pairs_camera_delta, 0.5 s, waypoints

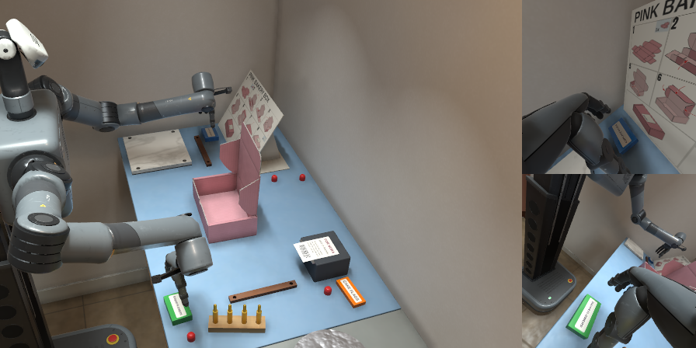R -211 282 1388, -4 79 61, -39 -57 72, 96, tips 17 -13 122, 29 106 123, 6 107 125, -18 107 121. L -193 -219 2075, 7 80 59, 20 57 -80, 96, tips 17 10 123, 29 -103 125, 6 -103 124, -18 -103 121. Base. Camera 2059, 4 -80 -60

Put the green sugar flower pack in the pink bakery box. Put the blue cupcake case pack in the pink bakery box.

R: position x=-17 y=+53 z=+56 rotation rx=-0.2 ry=-0.7 rz=-0.6 thumb thumb_x=+0 thumb_y=+0 thumb_z=+0 index index_x=+0 index_y=+0 index_z=+0 middle middle_x=+0 middle_y=+0 middle_z=+0 ring ring_x=+0 ring_y=-1 ring_z=+0 | L: position x=-3 y=+31 z=+69 rotation rx=+1.8 ry=-5.8 rz=-1.4 thumb thumb_x=+0 thumb_y=+0 thumb_z=+0 index index_x=+0 index_y=-1 index_z=+0 middle middle_x=+0 middle_y=+0 middle_z=+0 ring ring_x=+0 ring_y=+0 ring_z=+0 | base forward=+0 left=+0 turn_left=+0.0
